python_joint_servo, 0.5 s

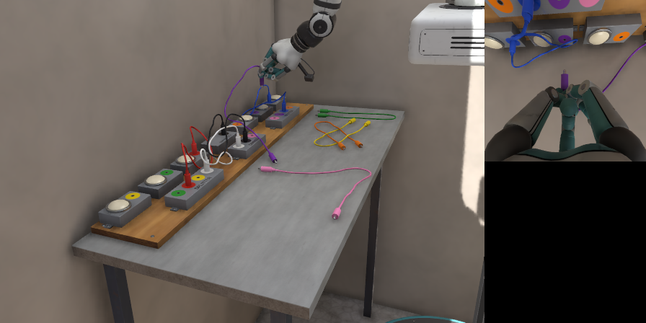R joints 32 48 113 -40 -34 -20, 639 -257 166, 76 -6 -65, 57 55 62, 17, tips 0 20 115, -3 4 131, 3 9 144, 15 -14 90, -12 -1 145. Torso joints 884. Base. Camera 78 1074 473, 41 -83 -38, -91 -42 -5
arm.servo_j([0.560, 0.834, 1.974, -0.697, -0.587, -0.347])
arm.gripper.move(0.017)
arm.move_thumb(0.000, 0.020, 0.115)
arm.move_index(-0.003, 0.004, 0.131)
arm.move_middle(0.003, 0.009, 0.144)
arm.move_ring(0.015, -0.014, 0.090)
arm.move_little(-0.012, -0.001, 0.145)
torso.move(0.884)
base.move(0.000, 0.000, 0.000)

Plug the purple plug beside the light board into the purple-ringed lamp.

arm.servo_j([0.548, 0.889, 1.921, -0.679, -0.581, -0.356])
arm.gripper.move(0.019)
arm.move_thumb(0.000, 0.026, 0.107)
arm.move_index(-0.015, 0.005, 0.119)
arm.move_middle(-0.005, 0.002, 0.137)
arm.move_ring(0.012, -0.017, 0.093)
arm.move_little(-0.005, 0.003, 0.140)
